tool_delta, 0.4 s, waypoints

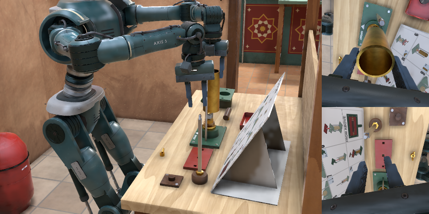R 97 436 1136, 8 100 -2, -99 9 10, 32. L 169 428 1393, 1 100 0, 96 -1 -29, 60. Base. Camera 681, -1 37 93, 100 3 0

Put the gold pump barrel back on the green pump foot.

R547494498491499522500 L501494512500500500488 B500500500
